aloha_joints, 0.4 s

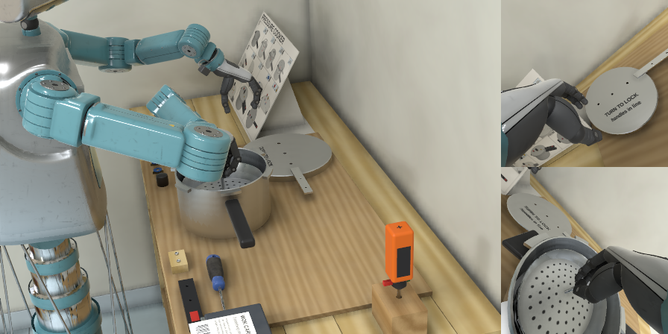R joints 77 32 -92 128 32 -98 98, 420 -92 135, 2 -2 -100, 100 -8 2, 9, tips 15 32 124, 25 54 125, 6 60 125. L joints 61 37 -55 103 36 -83 50, 562 181 166, 0 0 -100, -100 3 0, 59, tips 15 -10 125, 21 -84 126, 4 -85 125. Torso joints 327. Base. Camera 15 -1675 994, 26 85 -46, 94 -32 -7
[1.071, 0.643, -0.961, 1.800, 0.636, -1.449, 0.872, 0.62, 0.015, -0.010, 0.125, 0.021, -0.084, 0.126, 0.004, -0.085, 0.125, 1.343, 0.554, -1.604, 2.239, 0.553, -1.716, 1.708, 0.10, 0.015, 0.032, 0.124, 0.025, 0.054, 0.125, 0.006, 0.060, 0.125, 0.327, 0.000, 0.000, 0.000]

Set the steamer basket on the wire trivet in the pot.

[1.070, 0.643, -0.962, 1.798, 0.635, -1.448, 0.872, 0.62, 0.015, -0.009, 0.125, 0.021, -0.084, 0.126, 0.004, -0.084, 0.125, 1.317, 0.554, -1.632, 2.217, 0.512, -1.687, 1.714, 0.01, 0.015, 0.034, 0.124, 0.024, 0.053, 0.124, 0.006, 0.059, 0.125, 0.327, 0.000, 0.000, 0.000]
